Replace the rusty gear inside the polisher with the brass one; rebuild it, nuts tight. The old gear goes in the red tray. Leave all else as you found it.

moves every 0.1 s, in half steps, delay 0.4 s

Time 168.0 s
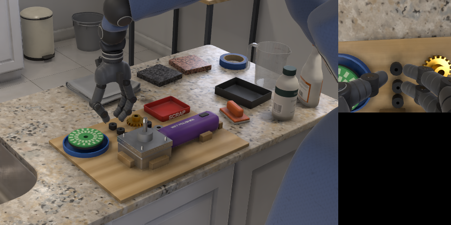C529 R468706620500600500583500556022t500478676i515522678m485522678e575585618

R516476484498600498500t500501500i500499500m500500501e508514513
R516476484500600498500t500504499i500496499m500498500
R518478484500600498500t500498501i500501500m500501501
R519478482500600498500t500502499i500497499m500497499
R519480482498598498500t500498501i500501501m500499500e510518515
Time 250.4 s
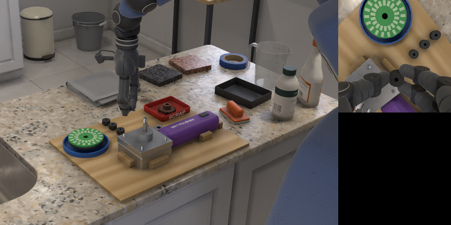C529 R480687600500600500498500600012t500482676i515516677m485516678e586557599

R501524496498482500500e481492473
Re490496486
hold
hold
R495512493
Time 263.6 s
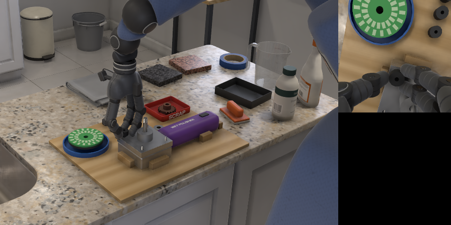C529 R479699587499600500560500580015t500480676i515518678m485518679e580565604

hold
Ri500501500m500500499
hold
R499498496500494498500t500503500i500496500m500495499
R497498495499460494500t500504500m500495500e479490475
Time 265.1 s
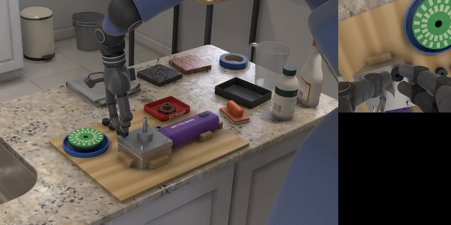C529 R478694587513599498461507592010t500483676i515516677m485516677e571555585

R499496496498478500500t500497501m500501501
R501496496500492500500i500501500e489494474
hold
hold
R502512498
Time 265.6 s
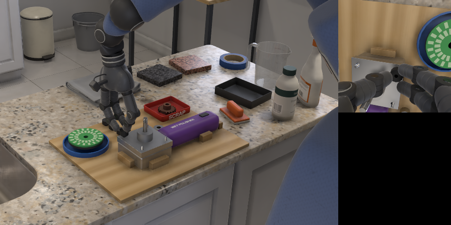C529 R478694587514599498430511571008t500484676i515515678m485515678e569550573

R503524496502506500500
R501520494508544499500
R499508494512586500500m500501500
R499508496514606500500
R499508496514610498500
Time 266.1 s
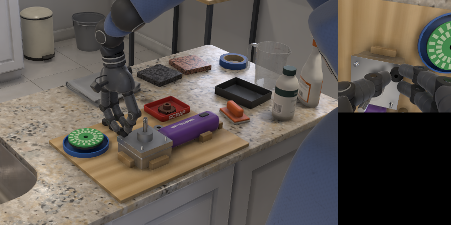C529 R479695587514599498429511570010t500483677i515516678m485515678e568549570

R499506496514612498500t500501500m500500501
R499506496514614498500
R498506498514614498500t500500501m500501501e499538552
R498506498514612498500t500503499i500497499m500498499
R498504498514610498500t500505498i500496499m500496499
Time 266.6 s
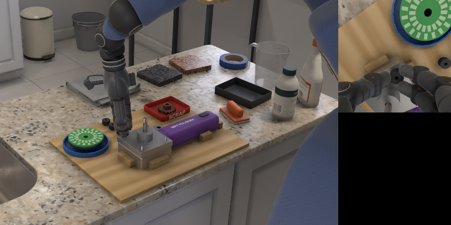C529 R478697587513599499490502599011t500483676i515516678m485516677e569554580

R500504498514608498500
R500504498514608498500
R500504498514608498500e495538540
R502504498514606498500i500495498m500496499
R502504498514606498500t500505498
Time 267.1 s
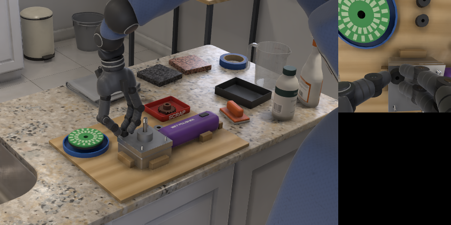C529 R478698588513599499584489553011t500483676i515517678m485517678e570562593

R502504498514608498500t500506498e495542538
R502504498515608496500t500507498i500495498m500495499
R503504496515608496500t500508497
R503504496514606498500e496538530
R503504496514604498500
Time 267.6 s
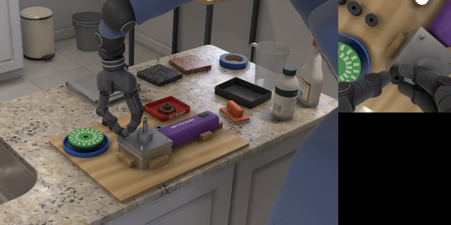C529 R478698588513599499591488461011t500483676i515516678m485516677e571571604

R503504496514602498500t500510497i500495499m500494499
R503504496512604498500e495536525
R503504496512604498500
R503504496515604496500
R503504496515602496500t500509496i500498499m500496499e491534519
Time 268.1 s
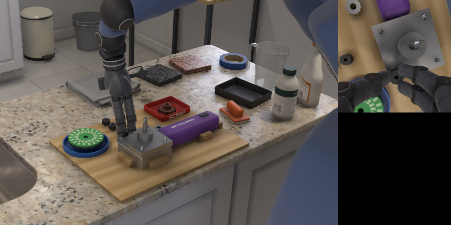C529 R478698589513599499522496403010t500482676i515514677m485516677e571579611

R503504496514598498500t500507497i500499500m500497500
R503504496512594498500t500506497i500501500m500499500e496528518
R503504496512590498500e496502499
R501504494512590498500t500507497i500499500m500497500e495496493
R501504494512592498500t500509497i500497500m500495499
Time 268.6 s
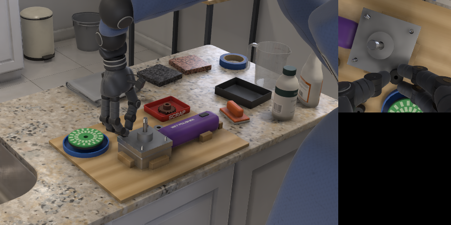C529 R479697588513599499436507423010t500482677i515513677m485515677e571586617

R501504496512592498500t500510496i500496499m500494498e494508501
R501506496510590497500e495494493
R501504494512592498500
R501504496512596498500e494522511
R499504496512598498500
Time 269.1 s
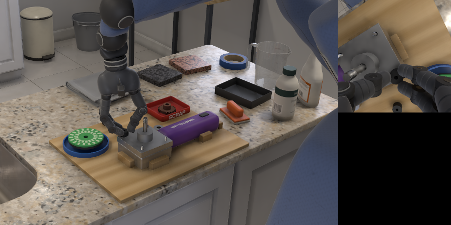C529 R479698588513599499401513494009t500483676i515514677m485516677e571588619

R499494496510570497500t500508497i500497500m500495499e492530515
R496482497t500505498i500499500m500497499
R498482498498476500500
R501488496490430501500t500495502i500502501m500502501
R502494498488404502500t500494503
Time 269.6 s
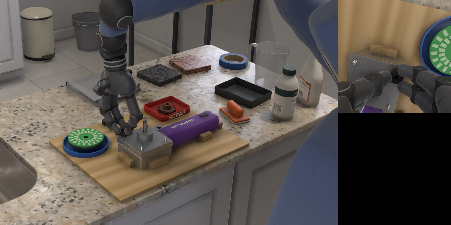C529 R479697587513599498424511565009t500483676i515514677m485516677e571590619

R500496500488398502500e502478486
R500498500488400502500
R500498500486400502500i500501500e500476482
R500498500486398502500
R500498500488398502500
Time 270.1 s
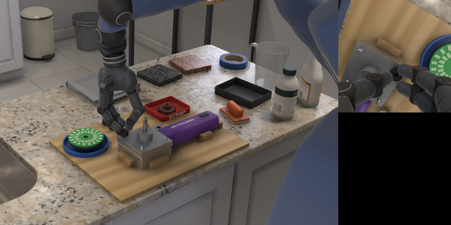C529 R479695587513599499406513532008t500484676i515514678m485514677e571589619

R498498500488400502500e497476479
R498498498488400502500
R496498497488400502500
R496498497488398502500e495474475
R496498497486396502500
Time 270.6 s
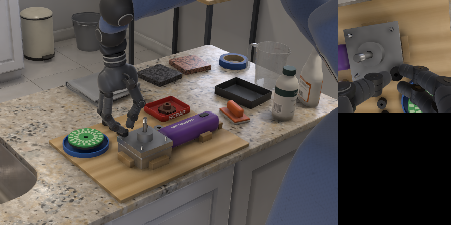C529 R479695588513599499418510444009t500483677i515515678m485515678e572582614

R498496498486394502500e496468469
R498498498486394502500
R499496496488396502500
R497498495488394502500e494472467
R499498496486394502500
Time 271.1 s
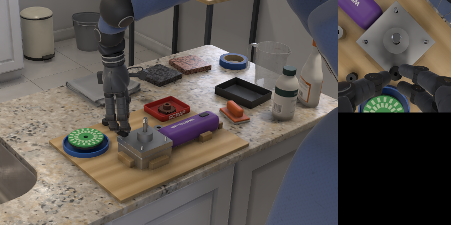C529 R478695588514599498496499400009t500483677i515516678m485515678e571575608

R499498494486394502500e495470463
R499498494486396502500
R499498494485394504500
R499498494485392504500e496472457
R501496496486390502500
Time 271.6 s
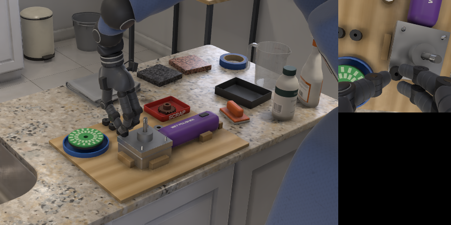C529 R477695588514599498579488440009t500483677i515516678m485515678e571566599

R501496494486390502500
R501496494485390504500
R503498494485390504500
R503498496486390502500e489476448
R501498496486390502500
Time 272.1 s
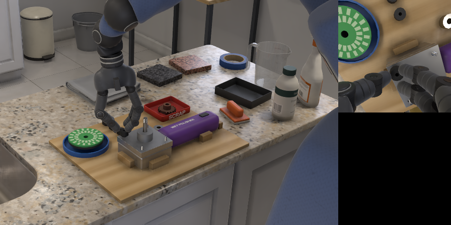C529 R477695588514599499593487533010t500483677i515516678m485515678e570558587

R501496494486390502500
R503496496486396502500
R504498499486400502500e491492475
R502498498486402502500e497498494
R502498498488404502500e499504506
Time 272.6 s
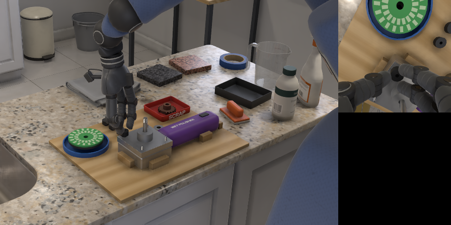C529 R478695587514599499522498597010t500483677i515516678m485515678e568551574

R502498498490420503500e499504506
R502498498494454501500
hold
hold
R501510496
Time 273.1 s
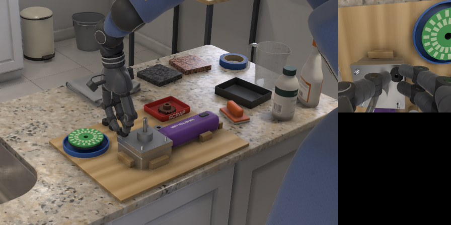C529 R478695587514599499445509583010t500483677i515516678m485515678e567548567

R501520496502508500500
R501518496506544499500
R499508496512586498500m500501501
R499508496514608498500
R499508496514612498500
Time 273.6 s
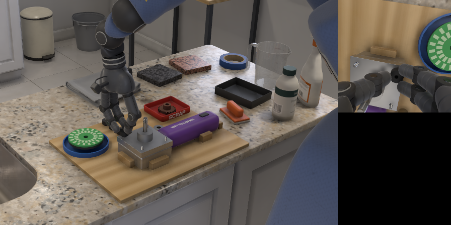C529 R479697587514599499429511570010t500483677i515516678m485515678e567548567

R499508496514612498500m500501502
R499506496514612498500
R499506496514612498500t500501500
R500506498514612498500m500499501
R500506498516612498500i500499500
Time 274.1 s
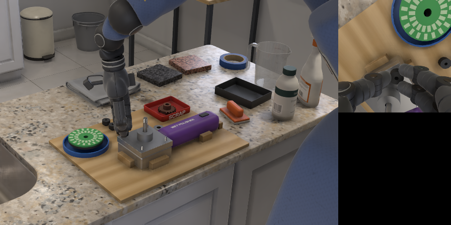C529 R478697587514599499491502600010t500483677i515516678m485516677e568553578

R500506498516612498500m500498500e498538546
R500506498514612498500
R500504498514610498500m500497500
R500504498514608498500i500498499e494540542
R500504498514608498500t500502499m500497499
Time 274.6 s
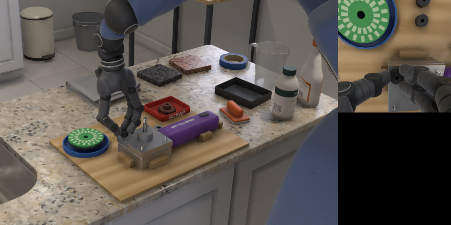C529 R478698588513599499579490561012t500483677i515516678m485517679e570561592

R502504498514608498500m500496499
R502504498514606498500e495538534
R502502498515606496500i500498500m500496499
R501502496515606496500t500503499
R503502496514604498500e496536528
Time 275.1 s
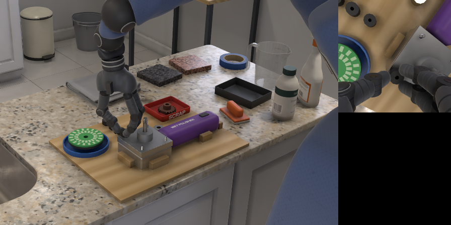C529 R478698588513599498590487459012t500482677i515516678m485517679e571570603

R503502496514604498500t500504499m500496499
R503502496514604498500
R503502496514602498500t500505499m500496499e495534524
R503502496514602498500m500496499
R503502496514602498500t500506498
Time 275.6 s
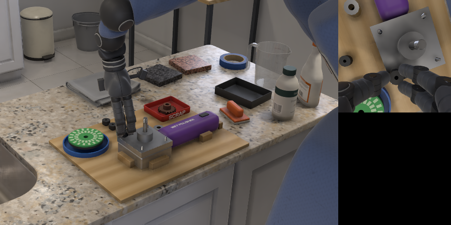C529 R478698588514599499520496402012t500481677i515515678m485517679e571578611

R501502496514602498500e493532519
R501502496515602496500m500496499
R501502494512600498500t500507498e494510503
R501502494512596498500t500507497e499496496
R503500494512592498500t500508497m500496499
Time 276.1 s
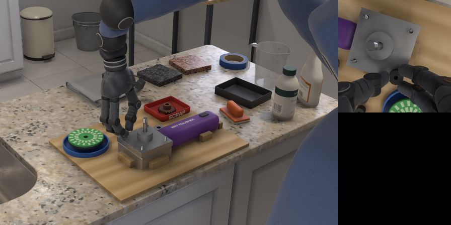C529 R479698588513599499435508425012t500481677i515515678m485516678e571586617

R501502496512592498500i500499500e495520509
R501502496512592498500t500508497e495510503
R499502494514594498500e497494494
R499500494514598498500m500496498
R499496494512590500500t500509497
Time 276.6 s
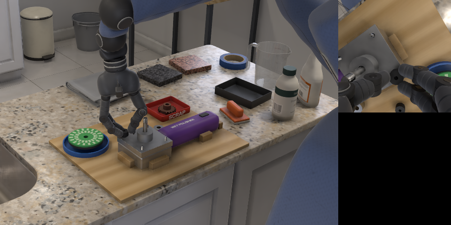C529 R479698588514599499401514493012t500481677i515515678m485516678e571588618

R497486495508554499500
R496476497502508500500t500509497m500494498e496504499
R496478497496456501500i500498499e499490494
R500490498490418503500t500500499m500499500e501484490
R500498498486400502500t500494502i500501500m500503501e500480486
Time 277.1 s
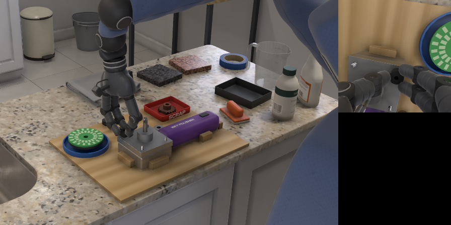C529 R479698587514599498432511572011t500482677i515516678m485517679e570590619

R502500498486398500500t500493502i500501500
R500496500488398502500t500495502m500503501
R500498500488400502500e500476484
R500498500486400502500
R498496500486398502500e499474478
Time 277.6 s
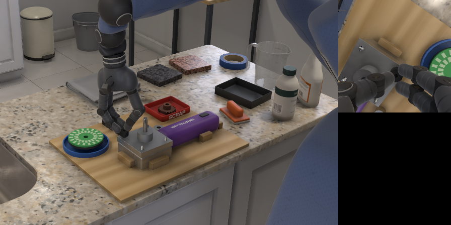C529 R479695587514599498404514525004t500487675i515515678m485513677e571587617

R498498498488398502500
R498496498488400502500
R498498498488400502500e495474475
R496498499486398502500
R496498497486396502500e494472471
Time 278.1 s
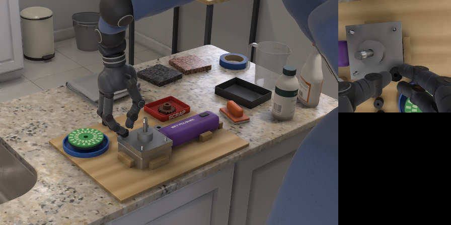C529 R479695588514599498423510438009t500484676i515515678m485515678e571580613

R496498497486396502500
R497498495488394502500
R499498496488394502500e495470465
R499498494486394502500
R499498494486394502500e495470461
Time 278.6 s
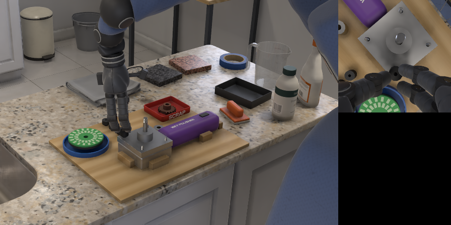C529 R478695588514599498494499400009t500484676i515515678m485515678e571573606

R499498496486394502500
R499496496485390504500
R499496494485390504500e494472457
R499496494486390502500
R501498494486390502500
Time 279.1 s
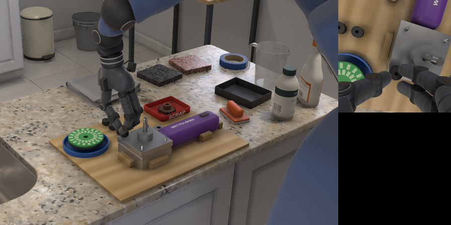C529 R478696588514599499583487446009t500483676i515515678m485515678e570564596

R501498494486390502500
R503498494484388502500e491474450
R503496496484390502500
R503496496486390502500
R503498496485390504500
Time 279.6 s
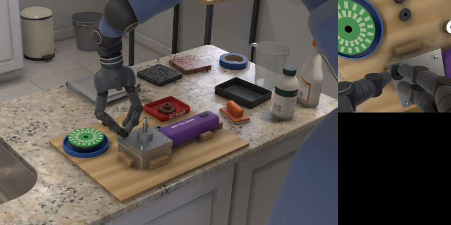C529 R477695587514599499590488542009t500483676i515515678m485515678e569556584

R501498496485394504500
R502498498486398502500e493496479
R502498498488402502500e496502497
R502498498488404502500e499504508
R502496498488406500500e497504506
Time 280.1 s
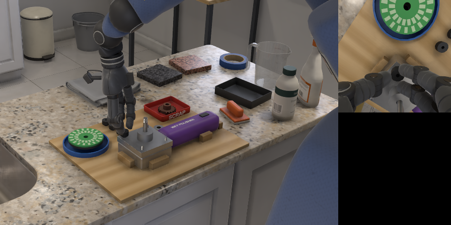C529 R478695587514599499513499599009t500483676i515516678m485515678e567549570

R502496498492434501500
R500498498496472499500
hold
hold
R503510496
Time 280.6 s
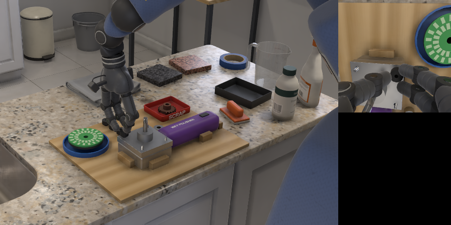C529 R479695587514599499433510574009t500483676i515516678m485515678e567548567

R505522495502508500500
R503518496506544501500
R499508494510586499500
R499508496514608498500
R499506496514612498500m500500501
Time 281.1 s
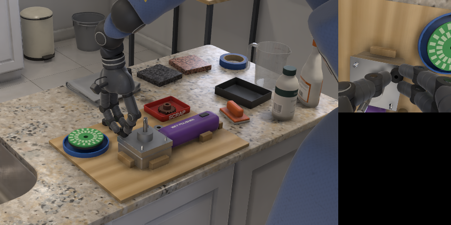C529 R479697587514599499430511570009t500483676i515516678m485515678e567548567

R497506495514612498500
R499506496514612498500
R499506496514612498500m500499501
R498506498514612498500i500499500
R500504498514612498500
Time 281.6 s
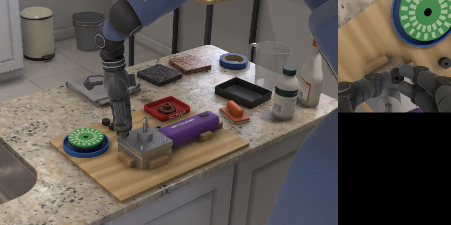C529 R478698587513599499501501600010t500483676i515516678m485516678e568553578

R500504498514612498500m500498500e496538546
R500504498515612496500
R501504496515610496500m500497500
R501504496514608498500i500498500
R500504498516608498500e497538538
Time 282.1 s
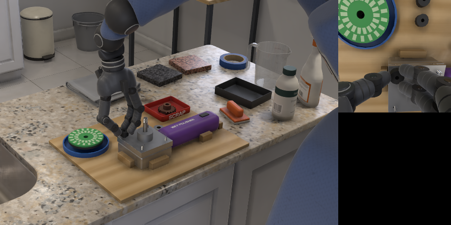C529 R478698588513599499584490553011t500483677i515516678m485517679e570561592

R500502498514606498500m500497499
R501502496514606498500t500502500m500497499
R500502498514606498500e496538532
R502502498514606498500t500503500m500497499
R503502496514604498500t500503499
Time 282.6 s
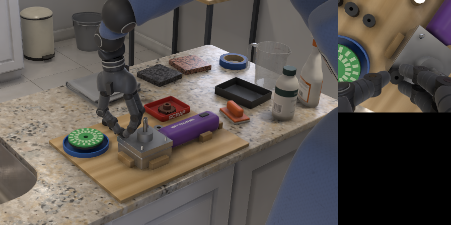C529 R478698588513599499594487467012t500482677i515516678m485516679e571570603

R503502496514604498500t500504499i500498499e495536525
R501502496514602498500i500499499m500497499
R501502494514602498500
R503502496512602498500t500505498m500497499e495532522
R503502496512604498500
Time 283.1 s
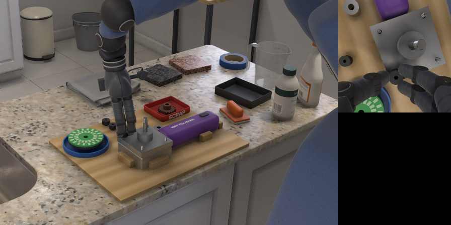C529 R479698588513599499520496402012t500481678i515515679m485516678e571578611

R503500494514602498500t500506498
R503502494515604496500t500507497e492532517
R501502494512600498500e494510503
R501502494512594498500t500507497e497494495
R501500494512592498500
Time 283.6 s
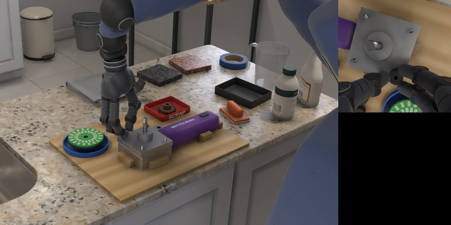C529 R479698588513599499442507419012t500481678i515515678m485515678e571586617

R501500494512592498500t500508497e493520509
R499502494512590498500e495510503
R499502492514594498500e497498495
R499502494514598500500t500508497i500500501e500504502
R499498496512590500500m500495499
